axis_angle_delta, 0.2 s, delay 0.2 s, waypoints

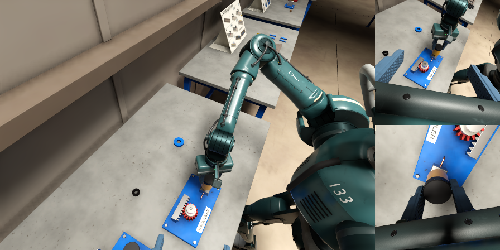R 373 -40 106, 0 1 -100, 93 38 0, 43. L 397 224 326, 3 -90 -44, -99 -8 9, 110. Base. Camera 419 304 736, 10 -67 -74, -97 -23 7

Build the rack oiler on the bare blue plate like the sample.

right position: 0.0 -0.1 0.0; rotation: 0.02 -0.01 1.00 2.7; gripper: 5.3
left position: 0.0 0.0 0.0
base: -0.1 0.0 0.0
